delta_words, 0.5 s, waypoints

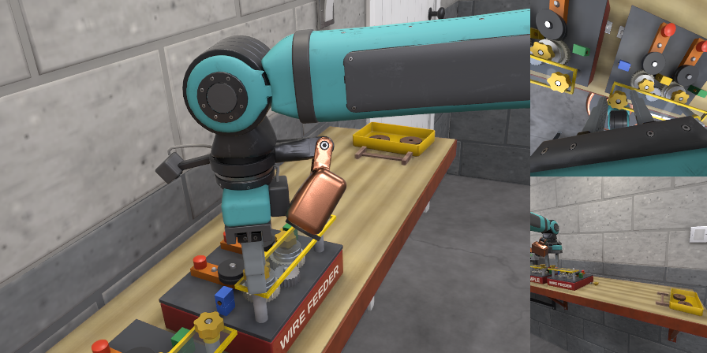R -42 344 483, 0 100 1, -2 -1 100, 40. Camera 1350, -4 42 91, 100 9 0

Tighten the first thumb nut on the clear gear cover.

R left 1 ccw 38
